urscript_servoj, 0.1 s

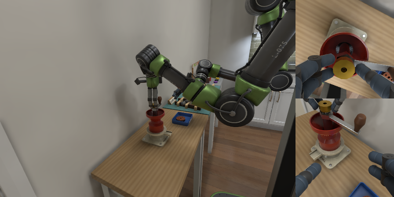R joints 2 -22 129 57 -91 37, 427 -76 177, 70 43 -57, 59 -79 13, 70, tips 0 -44 145, 12 43 146, -12 43 147. L joints -13 16 107 37 -102 128, 528 47 195, 0 0 -100, 16 -99 0, 30, tips 0 24 145, 12 -23 147, -12 -22 147. Torso joints 731. Camera 314 666 462, 35 -87 -34, -94 -34 -8
servoj([0.0265, -0.3890, 2.2553, 1.0006, -1.5967, 0.6509]) # right
rq_move(114) # right
set_thumb([0.000, -0.044, 0.145]) # right
set_index([0.012, 0.043, 0.146]) # right
set_middle([-0.012, 0.043, 0.147]) # right
servoj([-0.2355, 0.2819, 1.8695, 0.6497, -1.7864, 2.2311]) # left
rq_move(195) # left
set_thumb([0.000, 0.024, 0.145]) # left
set_index([0.012, -0.023, 0.147]) # left
set_middle([-0.012, -0.022, 0.147]) # left
set_torso([0.731])

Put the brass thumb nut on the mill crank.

servoj([0.0269, -0.3902, 2.2565, 1.0008, -1.5968, 0.6503]) # right
rq_move(115) # right
set_thumb([0.000, -0.044, 0.146]) # right
set_index([0.012, 0.042, 0.147]) # right
servoj([-0.2898, 0.2138, 1.9645, 0.3635, -1.5713, 2.6692]) # left
rq_move(131) # left
set_thumb([0.000, 0.043, 0.145]) # left
set_index([0.012, -0.042, 0.147]) # left
set_middle([-0.012, -0.043, 0.146]) # left
